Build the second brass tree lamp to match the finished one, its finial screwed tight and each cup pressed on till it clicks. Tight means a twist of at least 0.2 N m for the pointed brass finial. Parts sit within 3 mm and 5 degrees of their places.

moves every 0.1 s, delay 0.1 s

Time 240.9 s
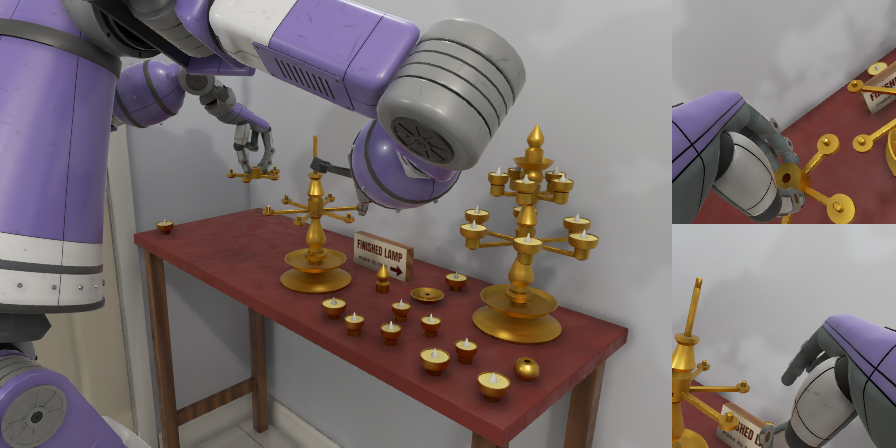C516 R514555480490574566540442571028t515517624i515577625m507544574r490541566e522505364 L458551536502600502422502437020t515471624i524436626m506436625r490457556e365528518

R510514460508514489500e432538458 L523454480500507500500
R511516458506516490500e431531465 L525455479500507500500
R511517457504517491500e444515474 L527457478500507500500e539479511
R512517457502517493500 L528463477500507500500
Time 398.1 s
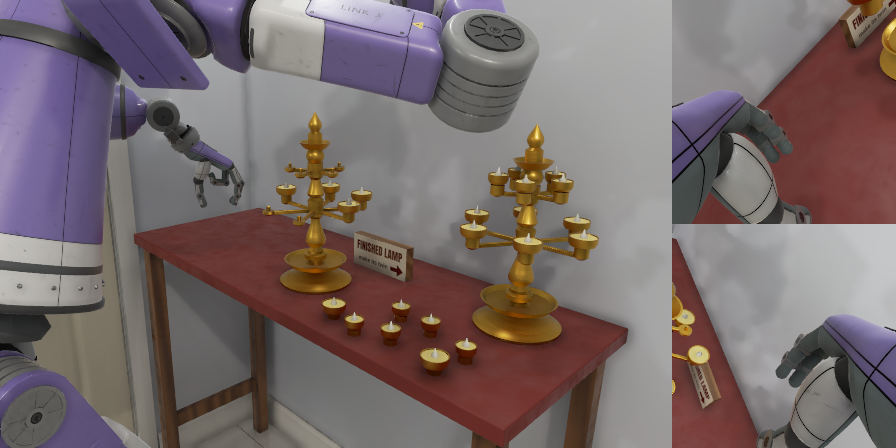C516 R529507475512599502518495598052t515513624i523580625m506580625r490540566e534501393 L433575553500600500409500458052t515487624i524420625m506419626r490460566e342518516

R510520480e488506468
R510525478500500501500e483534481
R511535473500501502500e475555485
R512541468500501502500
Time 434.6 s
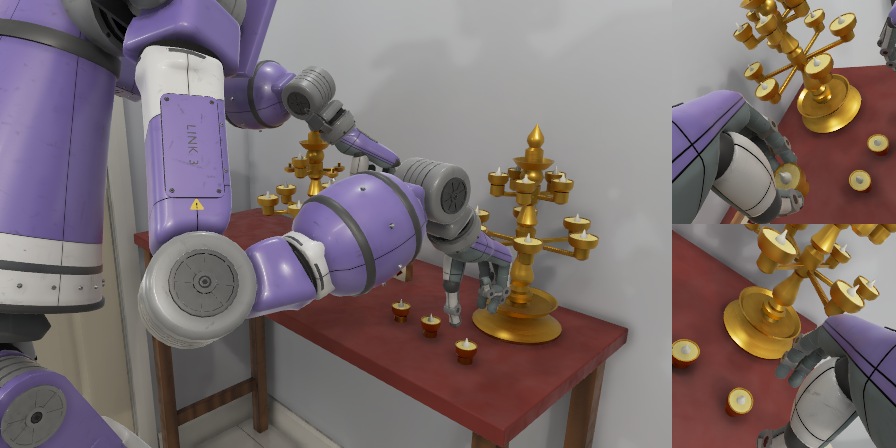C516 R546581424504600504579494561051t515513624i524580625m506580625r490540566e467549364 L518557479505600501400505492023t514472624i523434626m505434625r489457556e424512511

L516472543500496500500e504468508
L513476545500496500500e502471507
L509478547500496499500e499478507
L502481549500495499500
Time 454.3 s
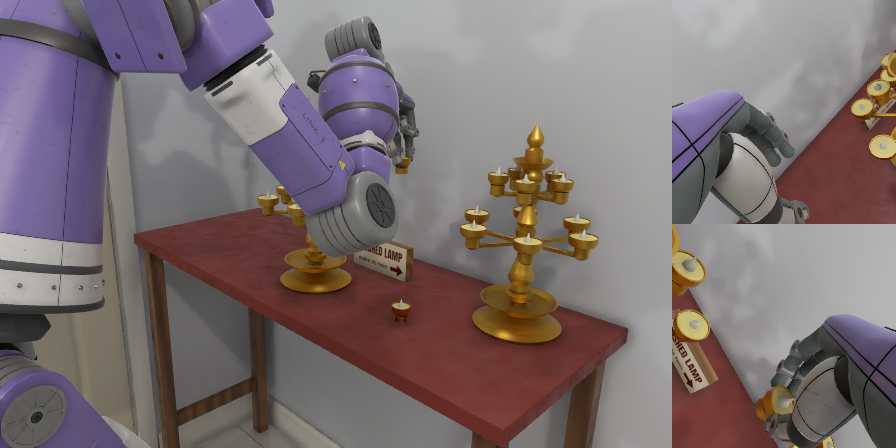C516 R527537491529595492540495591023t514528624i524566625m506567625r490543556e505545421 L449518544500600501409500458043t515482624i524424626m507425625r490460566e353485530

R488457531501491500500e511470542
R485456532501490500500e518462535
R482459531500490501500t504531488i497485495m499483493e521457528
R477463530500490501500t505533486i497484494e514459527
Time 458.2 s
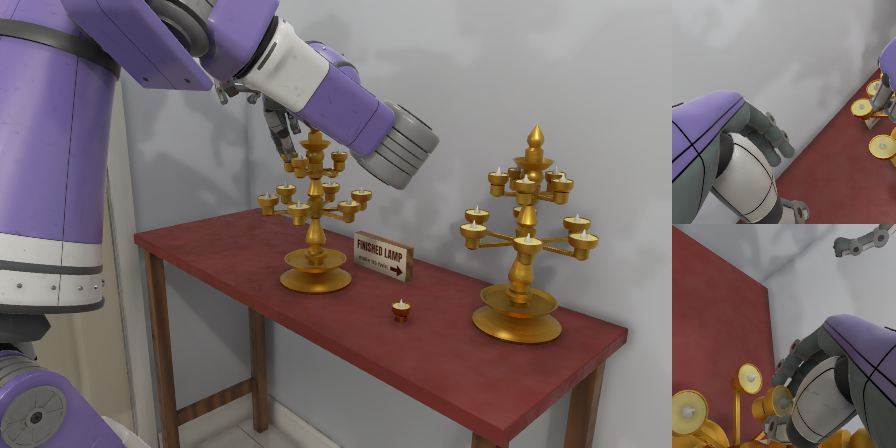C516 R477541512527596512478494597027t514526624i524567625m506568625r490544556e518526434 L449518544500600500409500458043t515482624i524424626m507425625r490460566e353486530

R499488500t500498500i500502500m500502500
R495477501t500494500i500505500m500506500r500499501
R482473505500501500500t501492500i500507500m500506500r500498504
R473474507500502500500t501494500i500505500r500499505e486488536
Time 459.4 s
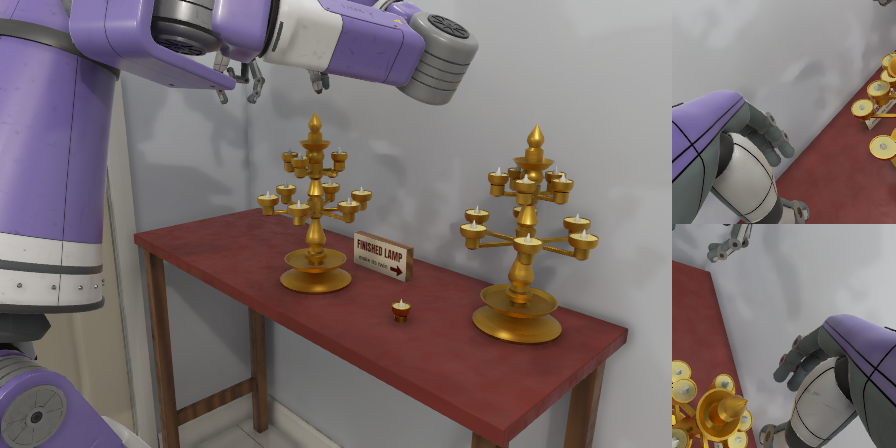C516 R494509505521598504509494599042t515518624i524575625m506575625r490541566e530498436 L448518544500600500409500458043t515482624i524424626m507425625r490460566e353485530

R541520471500512504500
R535530471501512504500
R529536472501512503500
R524541472501512503500
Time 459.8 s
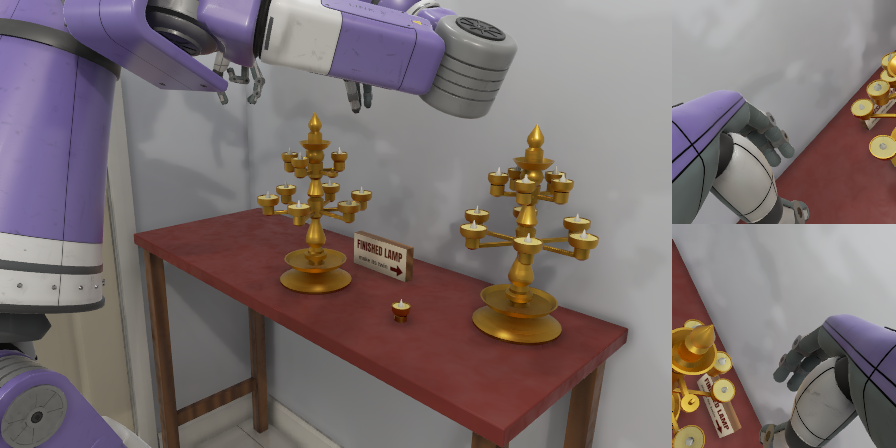C516 R511518493516599502527494596041t515518624i524575625m506575625r490541566e535500413 L449518544500600500409500458043t515482624i524424626m507425625r490460566e353485530

R520544473501512503500
R518546473501512503500
R516547474501512503500
R513547474501512503500
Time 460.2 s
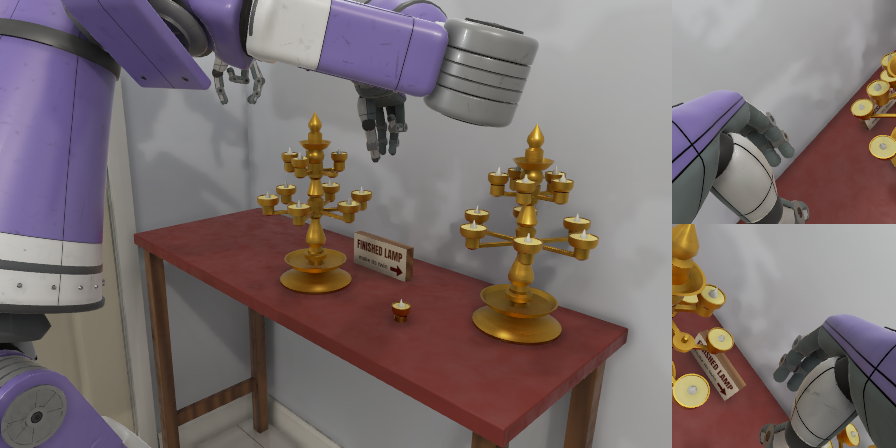C516 R519537481512599501544494590041t515518624i524575625m506575625r490541566e534501392 L449518544500600500409500458043t515482624i524424626m507425625r490460566e353485530

R512549474502512503500
R510549474502511502500
R509549474502511502500
R508549474502512503500
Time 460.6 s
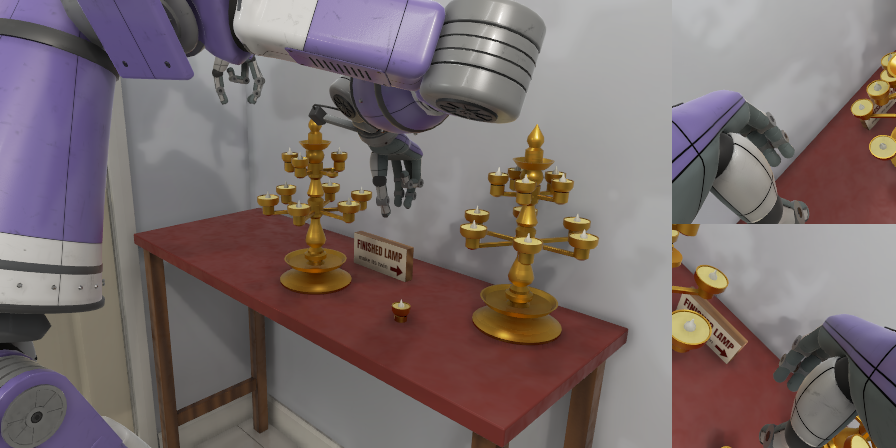C516 R524558470508600501559494581041t515518624i524575625m506575625r490541566e531499379 L449518544500600500409500458043t515482624i524424626m507425625r490460566e353485530

R507546476502512503500
R505542478502510502500
R504532483502508501500
R503520489501505501500
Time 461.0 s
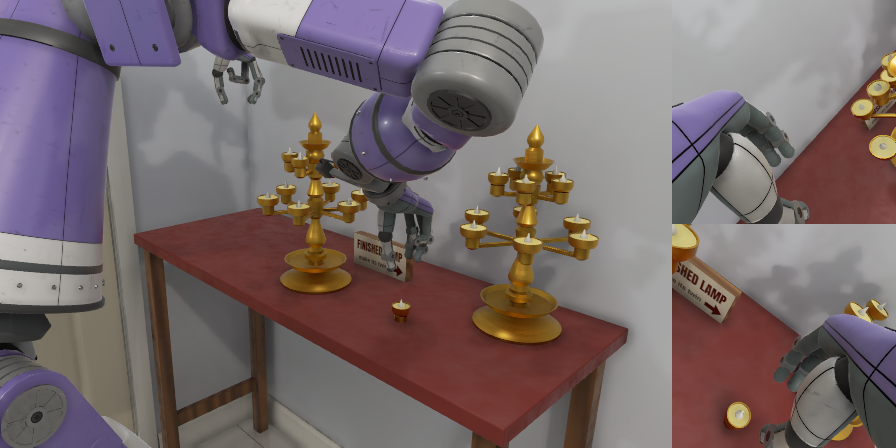C516 R526577460504600504571495570041t515518624i524575625m506575625r490541566e529500375 L449518544500600500409500458043t515482624i524424626m507425625r490460566e353485530

R501510495
hold
R500500500
hold
R500501501t500498500i500502500m500502500
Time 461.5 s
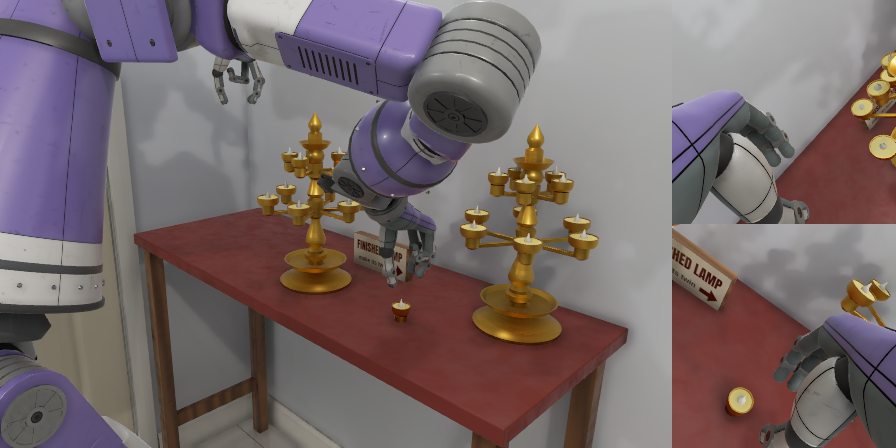C516 R527581458504600504573495568041t515518624i524575625m506575625r490541566e529501374 L449518544500600500409500458043t515482624i524424626m507425625r490460566e353485530

R500507506
R500515511
R501521515
R501524516
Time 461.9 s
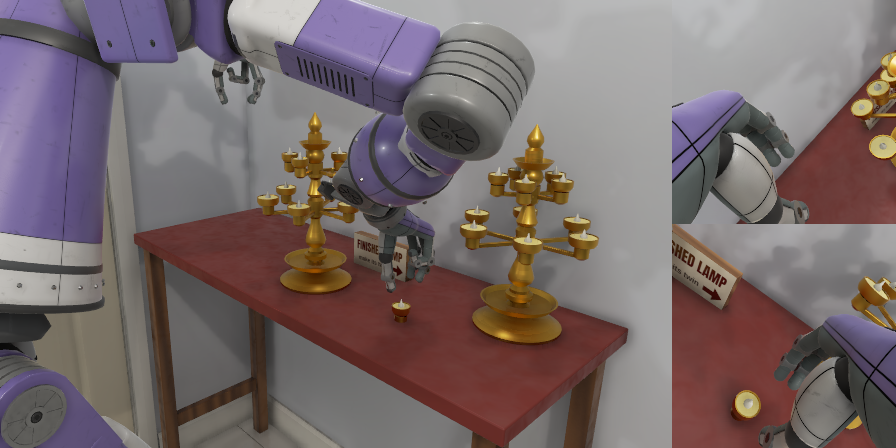C516 R527585461504600504573495568045t515517624i524577625m506577625r490541566e528505376 L449518544500600500409500458043t515482624i524424626m507425625r490460566e353485530

R500525512
R500523507
R500518502e497511506
R500513500e499506504
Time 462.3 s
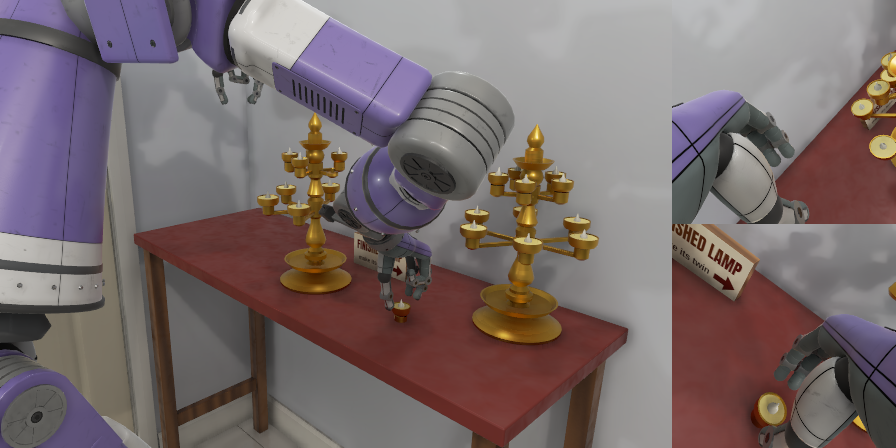C516 R527596466504600504573495568045t515517624i524577625m506577625r490541566e526516380 L449518544500600501409500458043t515482624i524424626m507425625r490460566e353485530

R500507500
hold
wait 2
Rt500503500i500498500m500497500
Rt500505500i500496500m500495500
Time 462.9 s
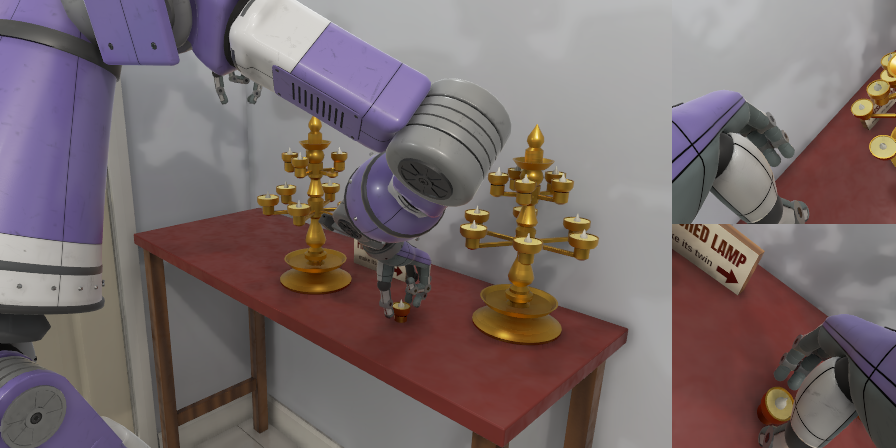C516 R527598466504600504573494568045t515517624i524577625m506577625r490541566e525517381 L449518544500600500409500458043t515482624i524424626m507425625r490460566e353486530

Rm500495500
Rt500504500i500496500m500495500
Rt500504500i500496500m500495500
Ri500496500m500495500
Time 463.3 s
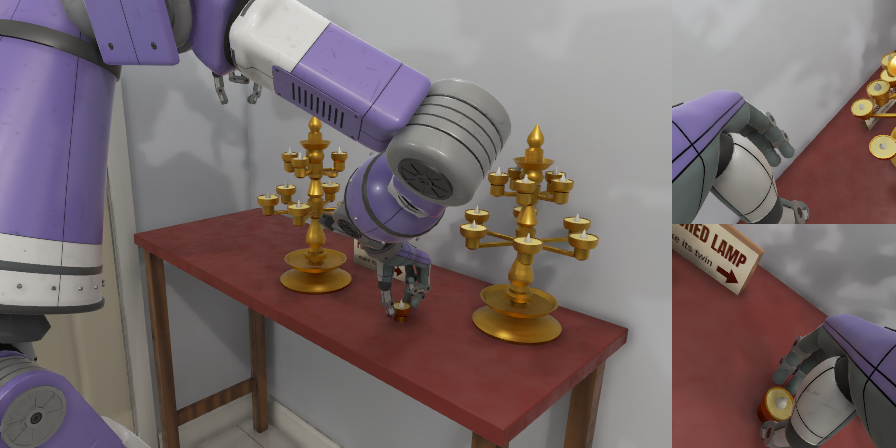C516 R527598466504600504573494568034t515522624i524572625m506571625r490541566e525517381 L449518544500600500409500458043t515482624i524424626m507425625r490460566e353486530

Rt500503500i500496500m500495500
Rt500503500i500496500m500495500
Rt500499500i500496500m500500499
Ri500496500m500500499
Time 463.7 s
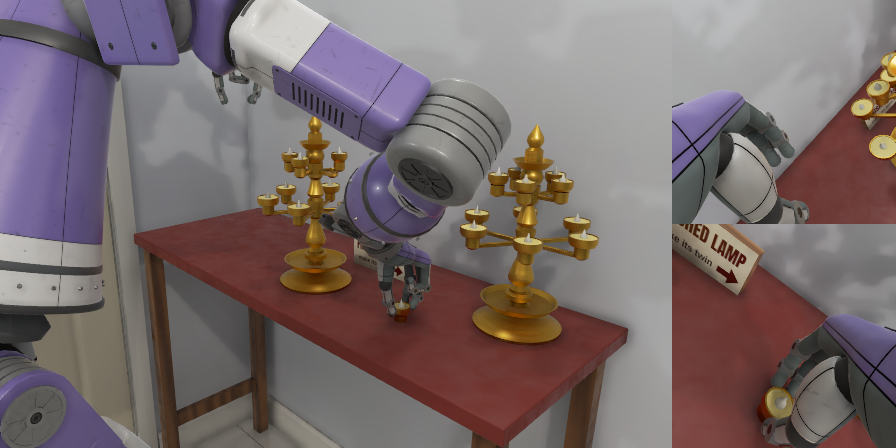C516 R527598466504600504573494568028t515524624i524567625m506566626r490541566e525517381 L449518544500600500409500458043t515482624i524424626m507425625r490460566e353486530

Rt500506499i499499500m500496499
Rt501520495i498494498m500490497r500500497
Rt502522494i498493498m500489497
Rt502523493i499490497m500488495r500500497
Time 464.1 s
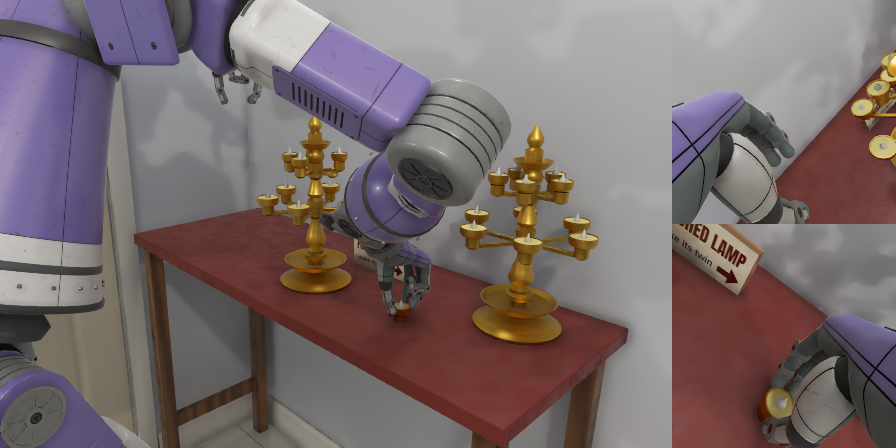C516 R527598466504600504573495568025t515525624i523566625m506566625r490541565e525517381 L449518544500600500409500458043t515482624i524424626m507425625r490460566e353486530

Rt502524493i499489497m499487495r500500497
R500497500r500500497
R500493500r500500497
R500488500r500500497
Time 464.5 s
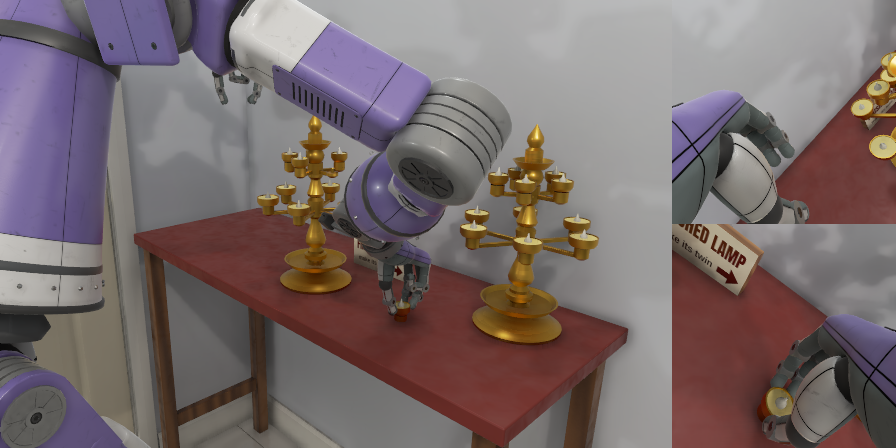C516 R527597466504600504573495568024t515526624i524566625m505565625r490541561e525517381 L449518544500600500409500458043t515482624i524424626m507425625r490460566e353486530

R500487500
R500491500r500501497
hold
hold
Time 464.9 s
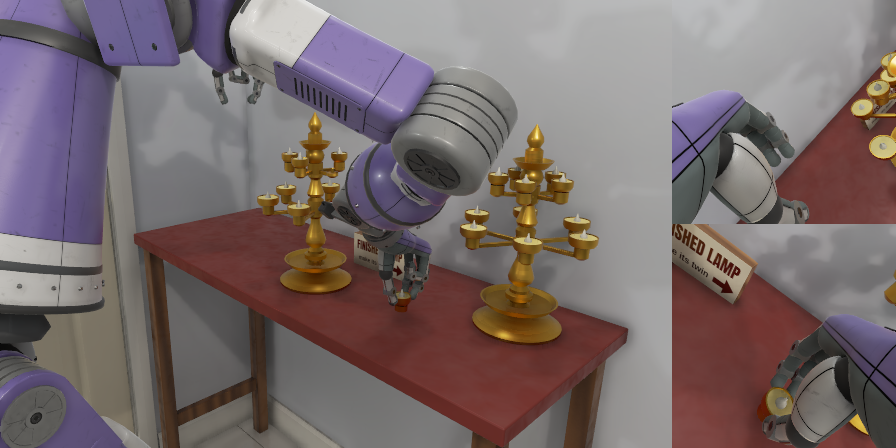C516 R527593466504600504573494568024t515526624i524566625m505565625r490541557e526515380 L449518544500600500409500458043t515482624i524424626m507425625r490460566e353486530

Rr500501499
R500498501
R497490504
R493480508
R489469513
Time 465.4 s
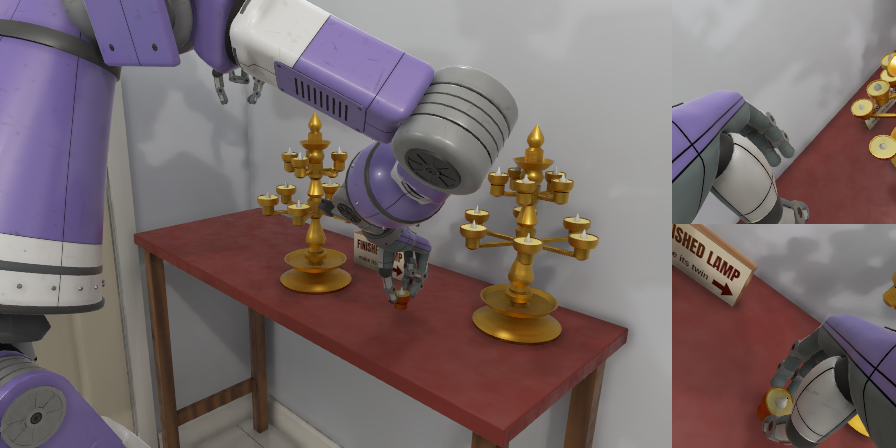C516 R527591466504600504573494568024t515526624i524566625m505565625r490542556e527514380 L449518544500600500409500458043t515482624i524424626m507425625r490460566e353486530

R487460516
R486456517t501525492m500486495r500501499
R485454517e505498516
R485454517t502528490i498487496m500485493e505500519
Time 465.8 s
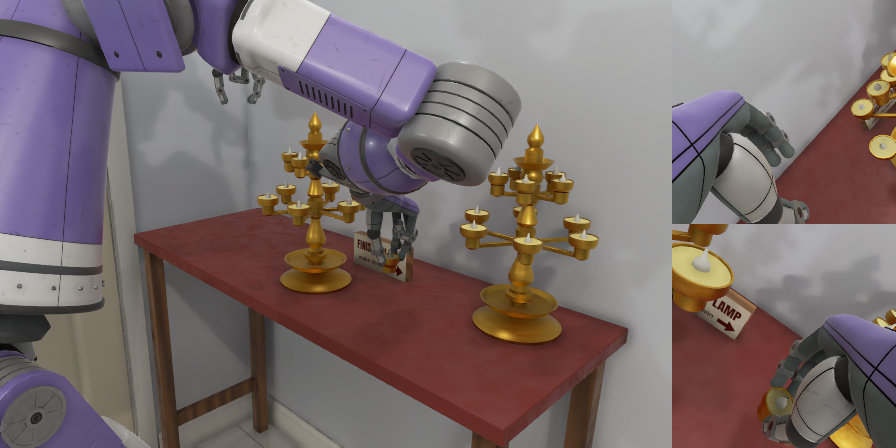C516 R522575473504600504573494568024t515526624i524566625m505565625r490543556e528513384 L449518544500600500409500458043t515482624i524424626m507425625r490460566e353486530

R485453518t503531488i498486495m500483492e505502525
R484453519t503533487i498485495m500482492e504505530
R484455519e503505535
R483456520e501504542
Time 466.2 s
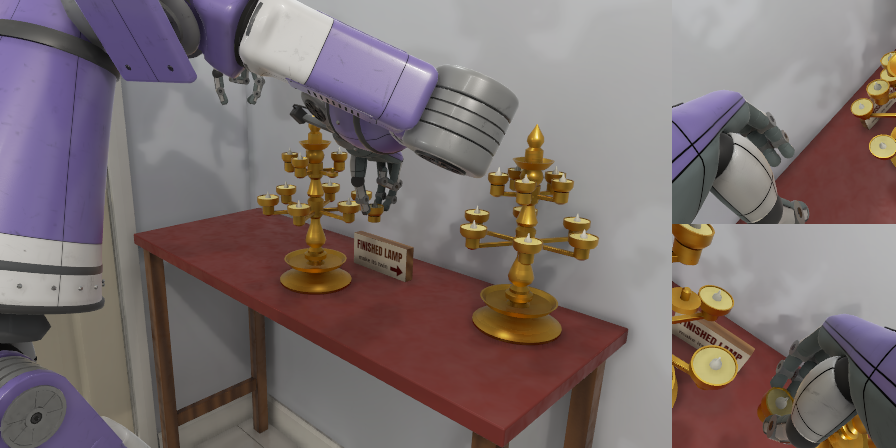C516 R515555480504600504573494568023t515527624i524565625m505565625r490543555e530514394 L449518544500600500409500458043t515482624i524424626m507425625r490460566e353486530

R482459521e499504547
R480466523e496504550
R479476524t502525491i497489496m500486493e496498548
R480489524t501522493i498491497m500487494e497491540
